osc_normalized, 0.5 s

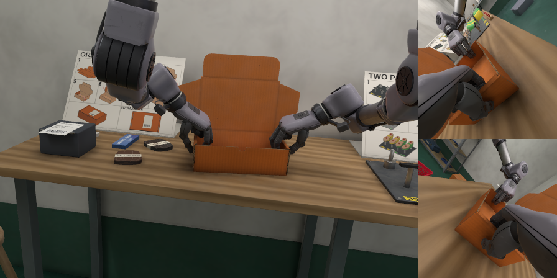R 364 -88 44, 19 21 -96, -2 98 21, 4, tips 15 40 121, 22 59 123, 5 59 123, -12 44 57, -28 40 51. L 365 164 43, 20 1 -98, 0 100 1, 4, tips 16 -38 122, 21 -57 123, 5 -57 122, -12 -43 53, -28 -40 51. Base. Camera -601 171 371, 96 -4 -29, -3 -100 6

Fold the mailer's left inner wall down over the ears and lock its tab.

[0.004, -0.005, 0.017, -0.002, -0.004, 0.004, 1.00, 0.000, 0.000, 0.000, 0.000, 0.000, 0.000, 0.000, 0.000, 0.000, 0.000, 0.000, 0.000, 0.000, 0.000, 0.000, 0.007, 0.002, 0.010, 0.006, -0.011, -0.004, 1.00, 0.000, 0.000, 0.000, 0.000, 0.000, 0.000, 0.000, 0.000, 0.000, 0.000, 0.000, 0.000, 0.000, 0.000, 0.000, 0.000, 0.000, 0.000]
